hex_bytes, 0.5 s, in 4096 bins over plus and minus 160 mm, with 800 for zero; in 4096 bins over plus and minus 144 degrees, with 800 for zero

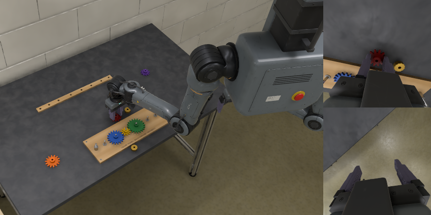R 481 1403 1231, 0 100 0, 97 0 23, 94. L -58 1482 1206, 0 100 0, 71 0 70, 35. Base. Camera 2342, 8 76 65, 99 -11 0

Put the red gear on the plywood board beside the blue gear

8008008008008008000008018038058058007FBFFF800800800
